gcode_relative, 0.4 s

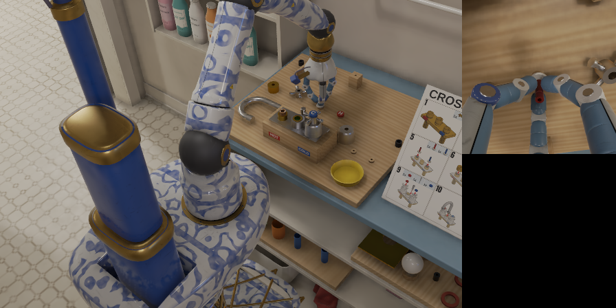R 544 21 794, 0 0 -100, 72 70 0, 9, tips 0 -11 146, 10 6 147, -13 7 146. Base. Camera -485 -652 1799, 49 52 -70, 65 -76 -10

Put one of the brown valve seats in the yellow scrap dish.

G91 G1 X0.0 Y0.0 Z0.0 A0.0 B0.0 C0.0 S25.5
M100 (thumb) 0.0 -8.7 -0.2
M100 (index) 6.8 4.4 0.6
M100 (middle) -4.0 2.9 0.6
